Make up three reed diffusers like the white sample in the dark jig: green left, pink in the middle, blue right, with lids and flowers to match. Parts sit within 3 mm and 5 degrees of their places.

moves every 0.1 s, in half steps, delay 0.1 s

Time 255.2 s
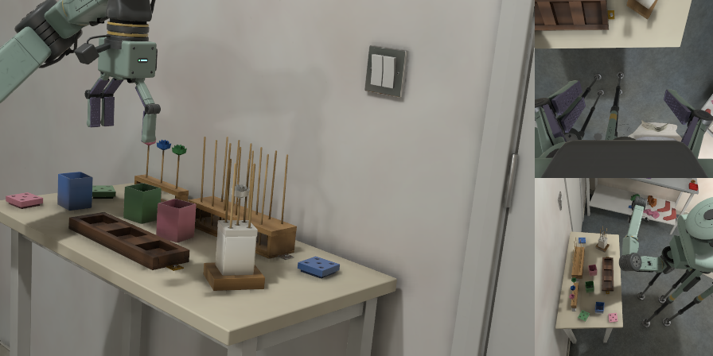C513 R448561572500600500569500427120e400529643

hold
B505498500
B516492500
B526486500
B528485500
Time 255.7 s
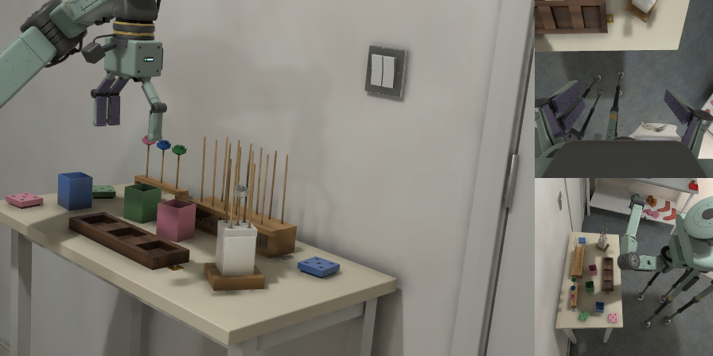C513 R455561573500600500569500427120e406529644

B520489500
hold
hold
hold
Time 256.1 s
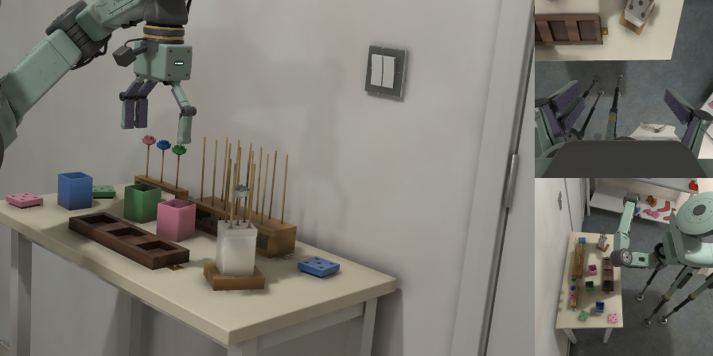C513 R461561575500600500569500427120e413529646

hold
hold
hold
R496486515500494500460
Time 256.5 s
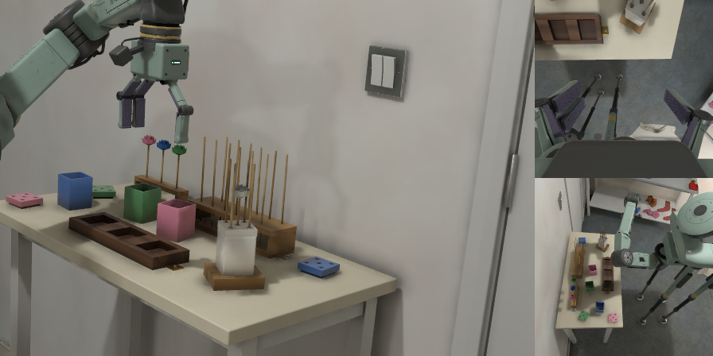C513 R460561575500600500569500427120e412529646

R494476534500486500460
R489484561500476500460
R487500584500470500460
R485512589500466500465
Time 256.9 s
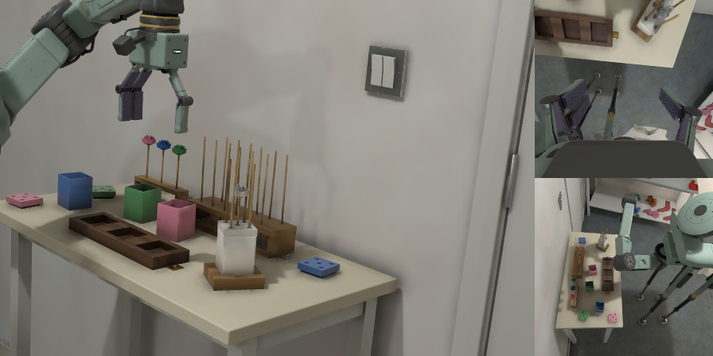C513 R458558587500600499580500440100e402531650

R486518586500464500500
R488522577501466502500
R487524575503464501500
R489526570502464499500e441512510
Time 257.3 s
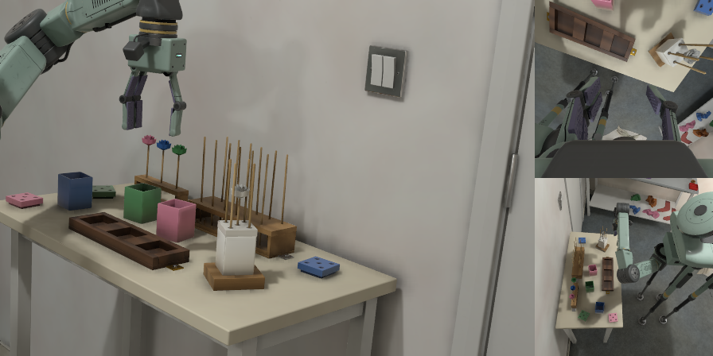C513 R456562603500600499592500460074e392535655

R489528565502464499500
R491528564500464500500
R492530562500466500500
R491532560501466502500
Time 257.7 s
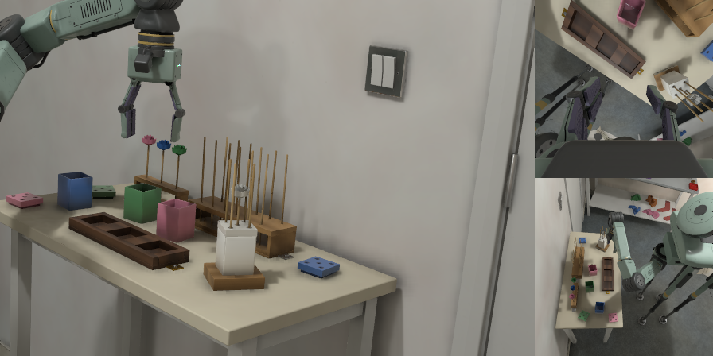C513 R453569620500600499599500490073e377540657

R489534561503464501500
R491534560502464499500
R490534558500464500500
R490532558500466500500
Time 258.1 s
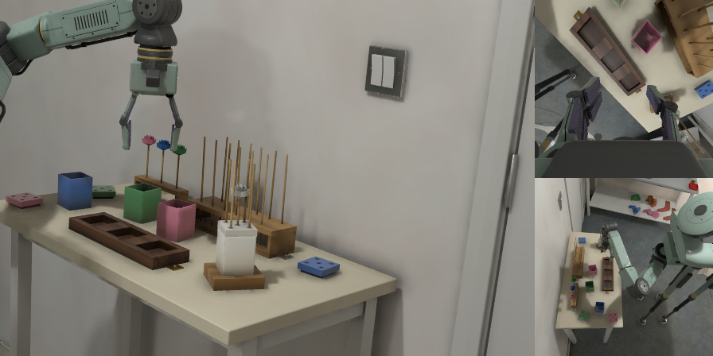C513 R451577633500600499598500518074e369544658

R489534561502466499500
R489534561502464499500
R489534561500464500500
R489536565500464500500
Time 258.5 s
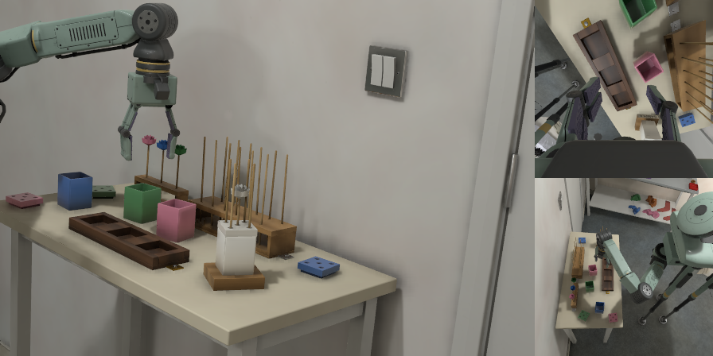C513 R449583645500600500592500540074e364546658

R487536566502464499500
R486538569502464499500
R486540573502466499500
R487544579500466500500
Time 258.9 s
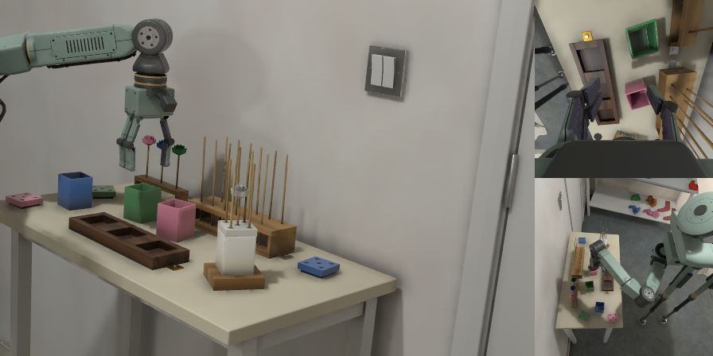C513 R446592660500600500577500564073e358550658

R484546578500468500500
R486540564503474501500
R490530549503482501500
R496516524502492499500
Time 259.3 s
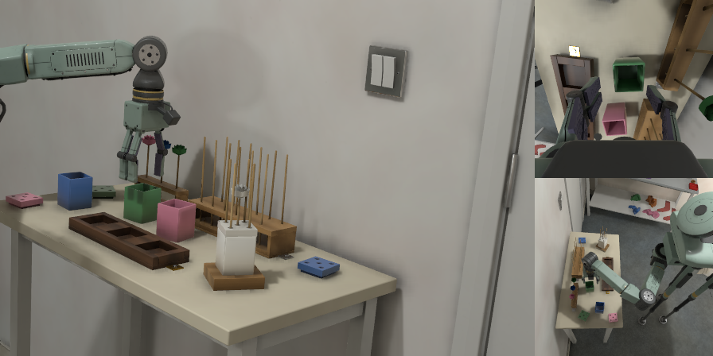C513 R443602676500600500561500580074e356555658

R499508507
hold
R502500499500500500500
hold
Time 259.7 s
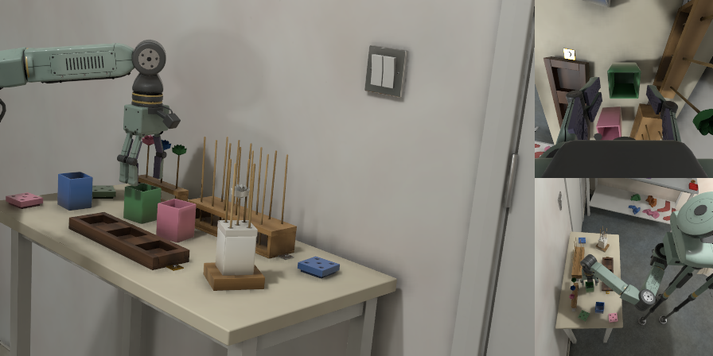C513 R443603677500600500560500580074e355556658

hold
R500518500
R500536500
R500544500
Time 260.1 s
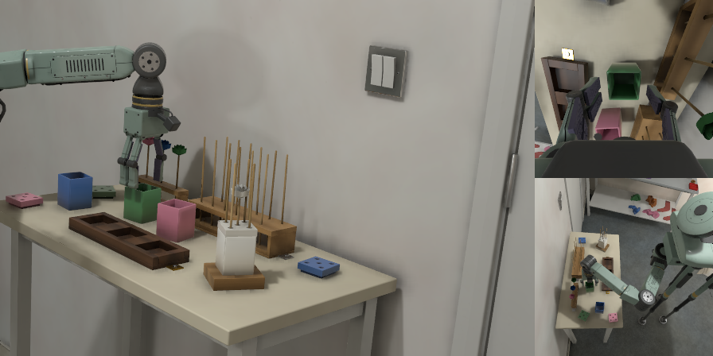C513 R443605677500600500560500580073e355556658

R500540500500500500475
R500524500
R500510500
hold
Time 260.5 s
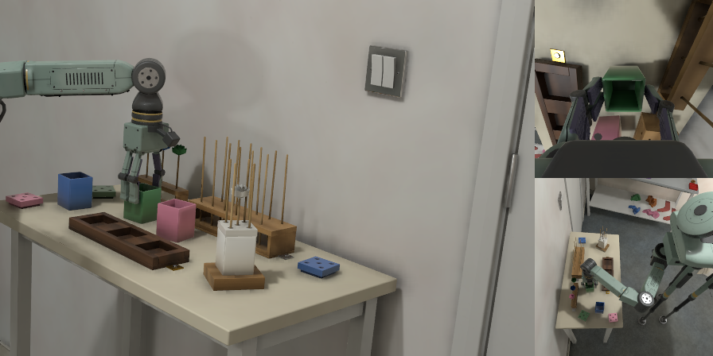C513 R443612677500600500560500580063e355560659

hold
hold
R495484494
R490466483503502501500
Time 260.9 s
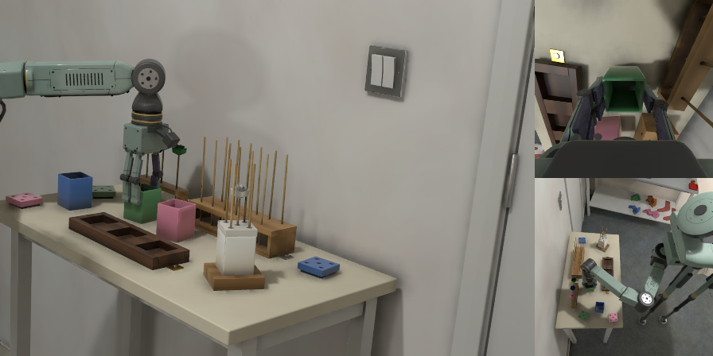C513 R443612677500600500560500580055e355560659

R480456463504508500490
R472452445507514501500
R463464431510516502500
R458480425510516502500
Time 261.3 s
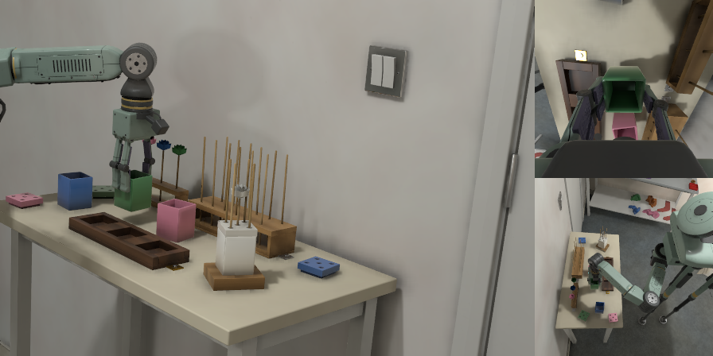C513 R437602666500600506566496575055e347554655

R453496425504512500500
R453506429503508501500
R462512443
R475512461
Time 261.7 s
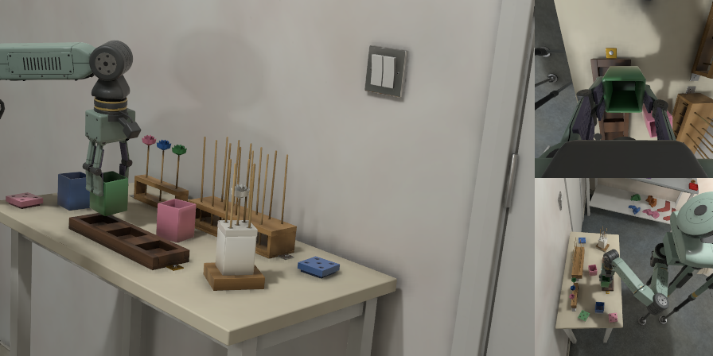C513 R428603652500599510571493570055e339553651

R489510481
R496506495
hold
R500500500
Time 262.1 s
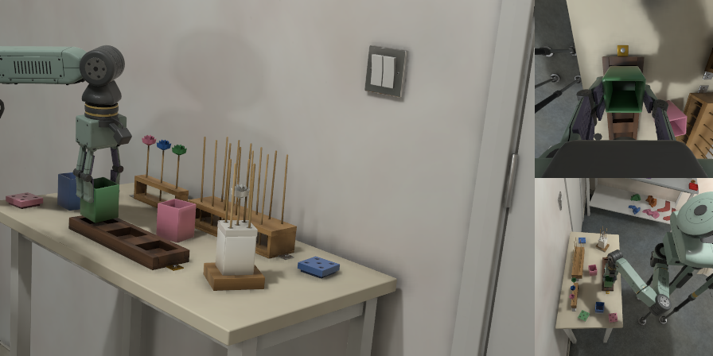C513 R425604648500600509571494570055e336554649

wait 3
R500502500
R502506499
R502508499
R502504499
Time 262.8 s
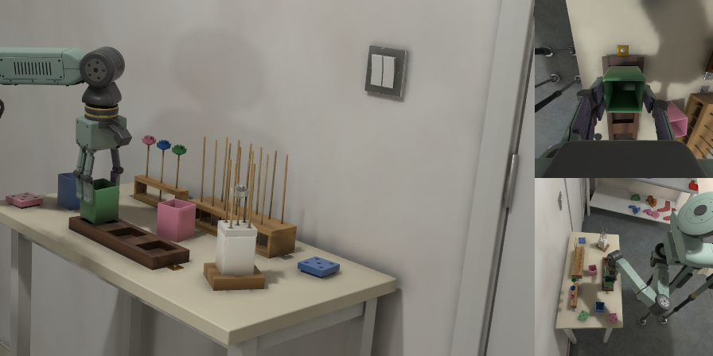C513 R426605648500600509571494570055e336555649

R501502497
R500504496
R500506496
R499506498
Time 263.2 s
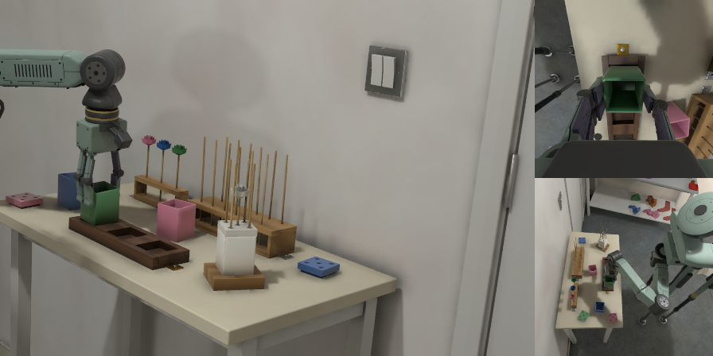C513 R426607648500600510571493570055e336555650

R500508500497500499500
R501510502493500499500
R500510504488500499500
R500510504488500499500
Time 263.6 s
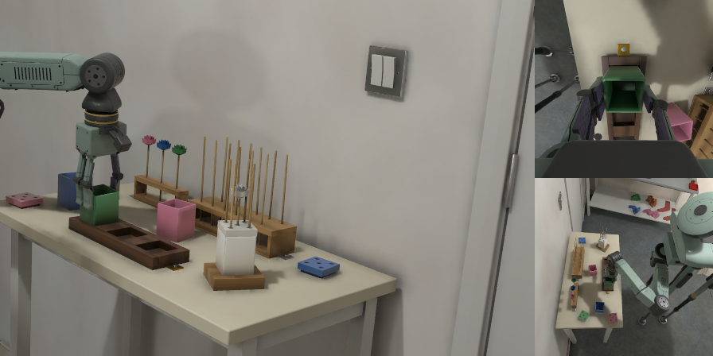C513 R426608648500600508571495570055e336556650

R500510504491500500500
R502508504493500499500
R501506502496500500500
R500504500
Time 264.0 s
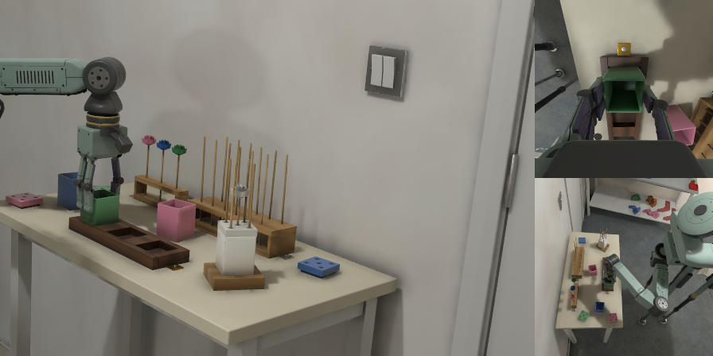C513 R426610649500600501572499570055e336559650

hold
hold
R500500500
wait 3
R500500500500500500510
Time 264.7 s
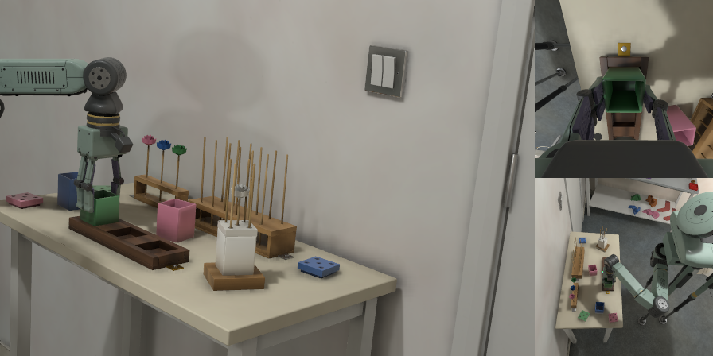C513 R426610649500600500571500570055e336560650

R500500500500500500507
hold
hold
R500494500500500500506
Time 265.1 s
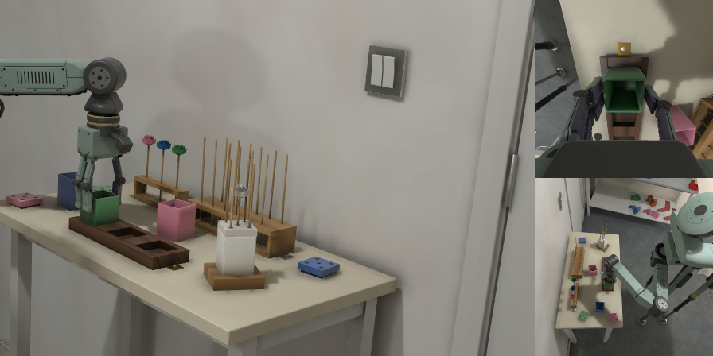C513 R426610649500600500572500570062e336560650

R500472500
R502456499500500500510
R508454498
R522460500500496500500
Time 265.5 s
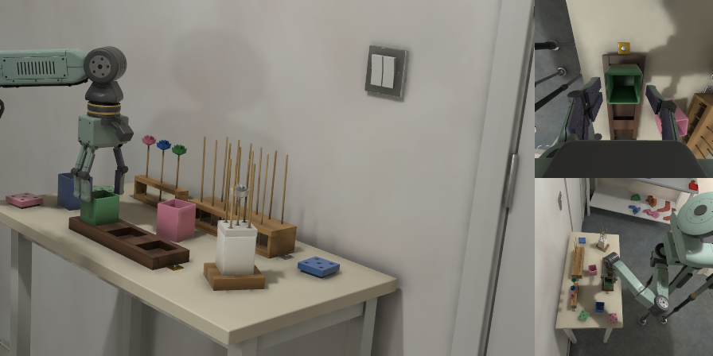C513 R426603649500600500572500570074e337556650

R552464502500488500500
R580470500500480500500
R592484503500476500500
R591500505500476500500
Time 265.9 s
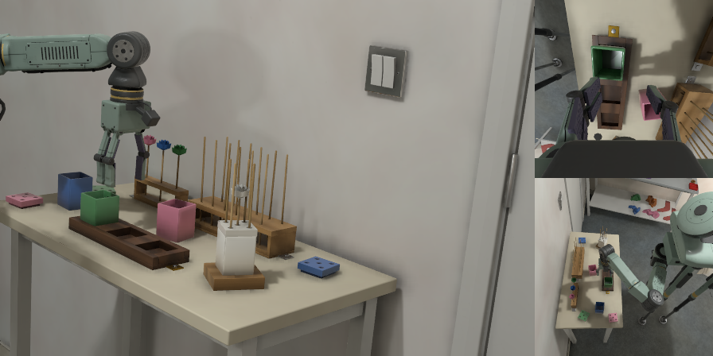C513 R439597649500600500563500577074e347550654

R596514505502480499500
R593524505502488499500
R575524504
R547520502
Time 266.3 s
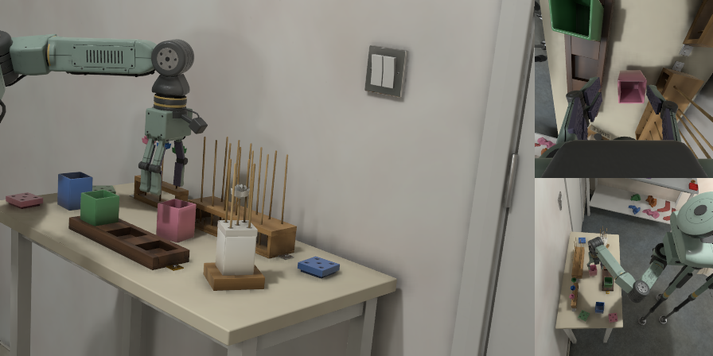C513 R459600650499600500553501585074e368547659

R524514500
hold
hold
R498500501
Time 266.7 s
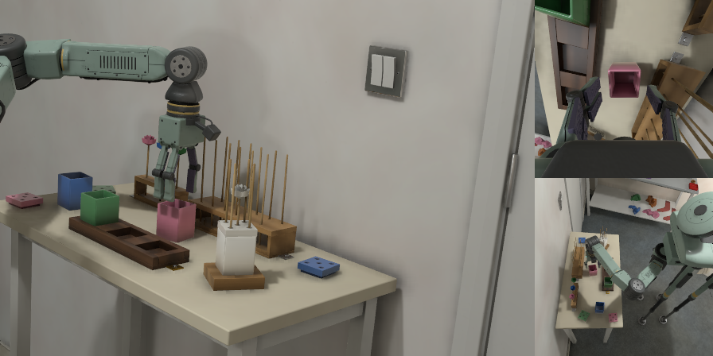C513 R464602650500600500553500585074e374548660

hold
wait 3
R500502500
hold
hold
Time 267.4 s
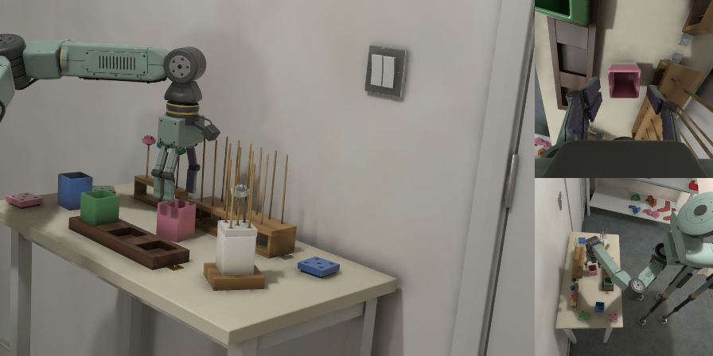C513 R464602651500600500554500584074e374548660

R500520500
R500540500
R501546502
R501540502500498500475
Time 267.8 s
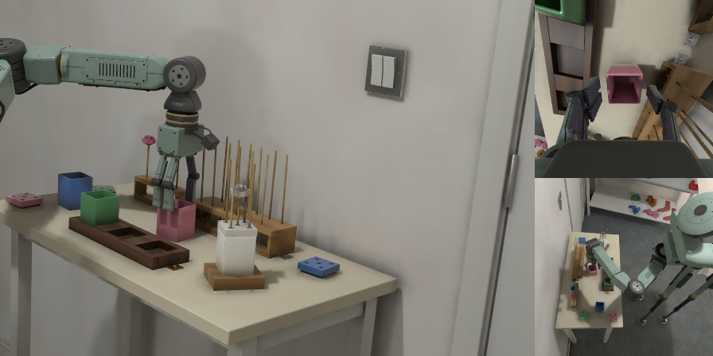C513 R464608651500600500554500584074e374550660

R498526501
R500508500
R500502500
hold
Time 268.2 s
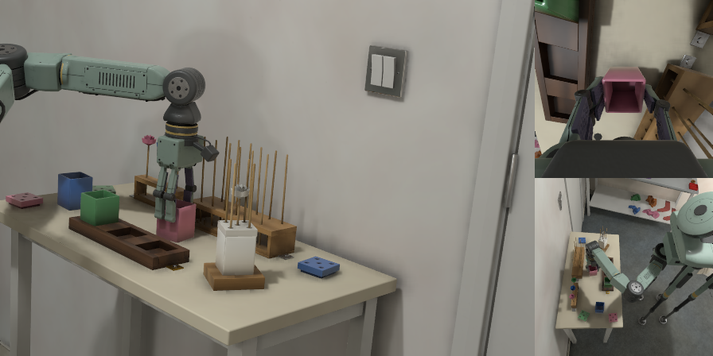C513 R464612651500600500553500585056e374552661

hold
R490480494500504500500
R478460482503510501500
R459446464507516501490
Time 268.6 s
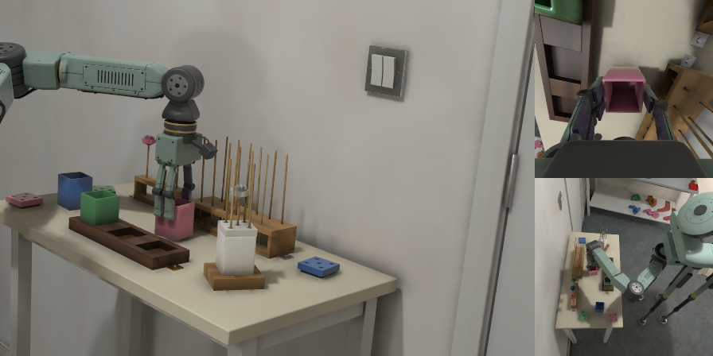C513 R462610650500600501555500584055e373552661

R441446446509524500500
R430464436510526502500
R430490436508522503500
R442510448505516502500
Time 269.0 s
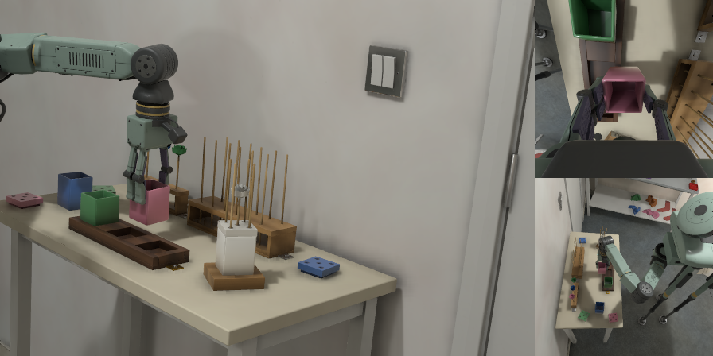C513 R449601638500600508568494573055e363545657

R462518467
R481516483
R496510495
hold
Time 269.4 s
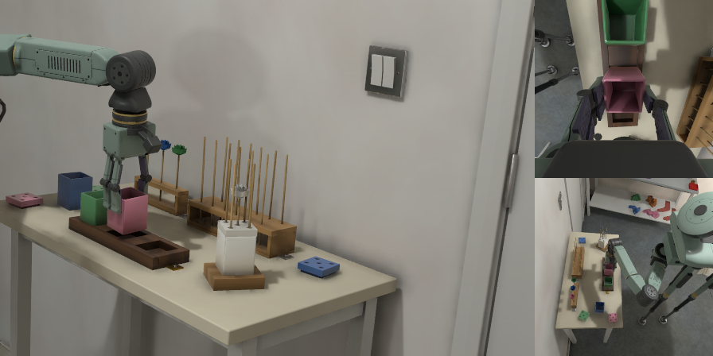C513 R442604632500600510571493570055e356546656

R500500500
hold
hold
hold
R500502500
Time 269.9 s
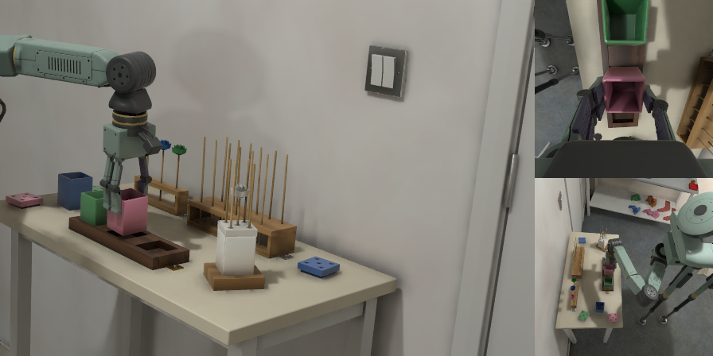C513 R442604632500600510571493570055e356546656

R499506498
R499506498
R500504500
R499504498
